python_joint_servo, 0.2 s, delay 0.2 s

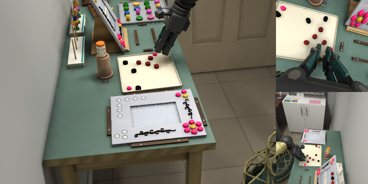R joints 120 52 73 135 84 73 -109, 592 -127 872, 41 10 -91, 23 -97 0, 15. Torso joints 422. Camera 409 1018 1510, 20 -79 -58, -98 -20 -6
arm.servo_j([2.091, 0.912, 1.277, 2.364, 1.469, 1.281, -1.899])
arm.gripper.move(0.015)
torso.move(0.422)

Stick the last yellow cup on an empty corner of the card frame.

arm.servo_j([2.105, 0.759, 1.340, 2.286, 1.544, 1.278, -1.891])
arm.gripper.move(0.013)
torso.move(0.421)
